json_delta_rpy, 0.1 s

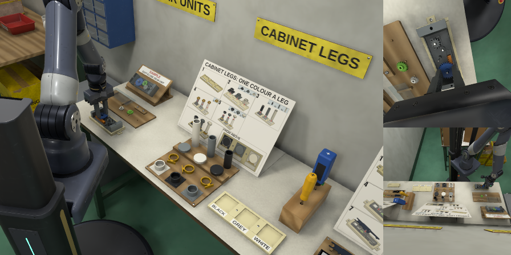R 394 1 43, -1 -1 -100, -79 61 0, 25. Base. Camera -692 -472 877, 78 7 -62, 12 -99 4

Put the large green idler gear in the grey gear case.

{"arm": {"position": {"x": -0.1, "y": 0.4, "z": 3.2}}}
